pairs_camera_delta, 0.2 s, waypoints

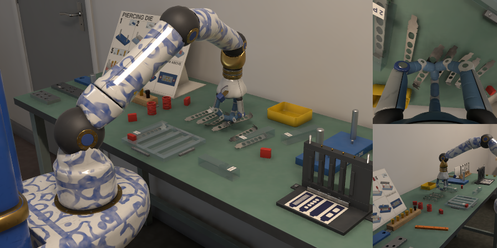R 139 -13 1602, 0 89 46, -56 -38 73, 0, tips 0 -8 132, 7 4 135, -6 3 135. Base. Camera 663, -4 -92 -40

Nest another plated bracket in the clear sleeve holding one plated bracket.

position x=-17 y=+6 z=-38 rotation rx=-0.5 ry=+0.1 rz=-0.2 grip=+1 thumb thumb_x=+0 thumb_y=+3 thumb_z=-2 index index_x=-7 index_y=-4 index_z=-5 middle middle_x=+7 middle_y=-4 middle_z=-5 | base forward=+0 left=+0 turn_left=+0.0
